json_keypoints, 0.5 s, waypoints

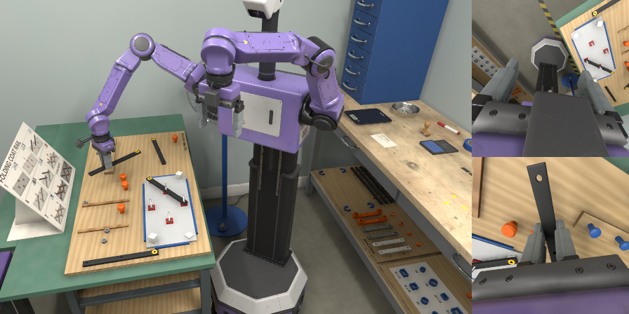R 372 -562 110, 0 0 -100, -24 -97 0, 19. L 520 75 529, 0 0 -100, 0 -100 0, 94. Base. Camera 1272 518 1001, -74 -39 -54, -47 88 2
{"right": {"points": [371.4, -561.6, 230.1, 376.7, -542.8, 110.1, 367.2, -580.7, 110.2]}, "left": {"points": [520.3, 74.9, 648.8, 520.3, 17.9, 528.8, 520.3, 131.9, 528.8]}, "base": [0.0, 0.0, 0.000]}

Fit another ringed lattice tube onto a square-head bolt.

{"right": {"points": [408.1, -469.3, 244.8, 415.3, -462.4, 124.8, 401.6, -477.0, 124.8]}, "left": {"points": [520.3, 74.8, 648.8, 520.3, 17.7, 528.8, 520.3, 131.7, 528.7]}}
